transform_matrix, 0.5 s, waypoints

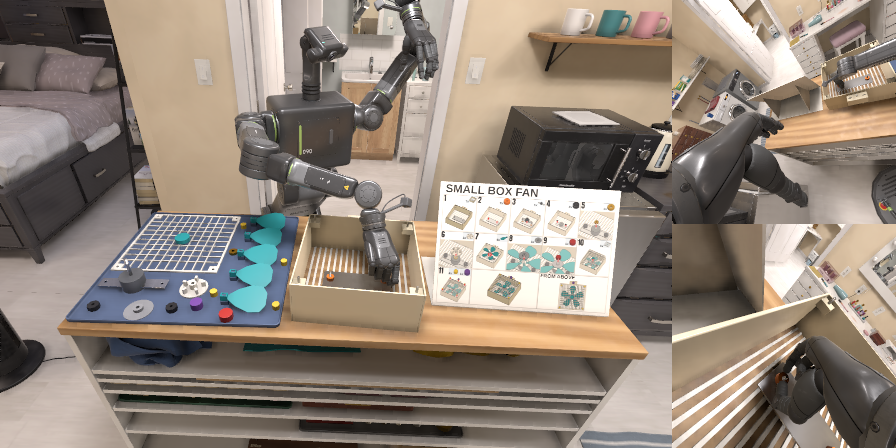R 656 -39 21, 0 0 -100, 100 -7 0, 6, tips 17 32 107, 18 61 108, 6 45 63, -10 43 56, -22 41 51. L 260 238 442, 0 0 -100, -100 0 0, 96, tips 15 12 123, 21 -106 124, 4 -106 125, -13 -107 122, -28 -104 102. Base. Camera 1235 -446 640, -76 35 -55, 40 92 3
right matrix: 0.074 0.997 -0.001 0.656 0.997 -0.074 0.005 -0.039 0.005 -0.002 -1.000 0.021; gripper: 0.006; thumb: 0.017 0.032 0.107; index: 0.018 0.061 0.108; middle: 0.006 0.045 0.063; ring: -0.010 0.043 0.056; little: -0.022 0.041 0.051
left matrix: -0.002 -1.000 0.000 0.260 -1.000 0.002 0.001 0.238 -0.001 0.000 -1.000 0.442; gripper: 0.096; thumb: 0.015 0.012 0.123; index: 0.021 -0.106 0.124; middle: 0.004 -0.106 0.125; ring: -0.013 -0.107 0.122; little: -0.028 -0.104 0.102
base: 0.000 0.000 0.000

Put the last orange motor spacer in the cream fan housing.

right matrix: 0.076 0.997 0.000 0.656 0.997 -0.076 0.005 -0.039 0.005 -0.001 -1.000 0.012; gripper: 0.000; thumb: 0.017 0.036 0.104; index: 0.019 0.055 0.105; middle: 0.007 0.044 0.063; little: -0.021 0.041 0.052
left matrix: -0.001 -1.000 0.000 0.260 -1.000 0.001 0.002 0.238 -0.002 0.000 -1.000 0.442
